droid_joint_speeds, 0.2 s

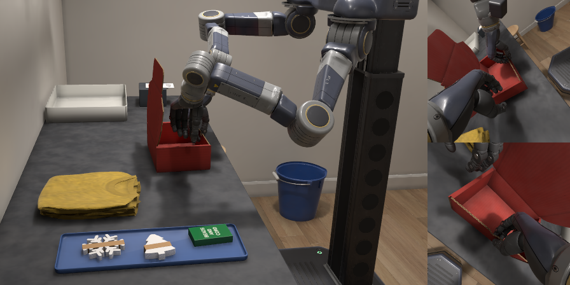R joints 11 85 -104 90 61 -69 78, 456 29 834, -24 -4 -97, 96 17 -24, 0, tips 17 40 123, 23 54 124, 5 52 123, -12 50 121, -27 52 109. L joints 45 57 -55 78 82 -95 -62, 504 202 898, 0 0 -100, -11 99 0, 31, tips 15 -25 124, 21 -69 125, 3 -73 129, -13 -69 122, -28 -71 109. Torso joints 539. Base. Camera 690 1540 1355, -17 -93 -33, -98 17 3

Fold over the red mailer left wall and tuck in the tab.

[-0.14, 0.03, 0.05, -0.63, 0.23, 0.17, -0.42, 1.00, -0.003, -0.017, 0.012, 0.002, 0.008, 0.005, 0.000, 0.000, 0.000, 0.000, 0.000, 0.000, 0.000, 0.000, 0.000, -0.08, 0.30, 0.09, -0.45, 0.00, 0.23, 0.21, 0.68, 0.000, 0.005, 0.000, 0.000, -0.005, 0.000, 0.000, 0.006, -0.004, 0.000, -0.005, 0.000, 0.000, -0.005, 0.000, -0.001, 0.000, 0.000, 0.00]
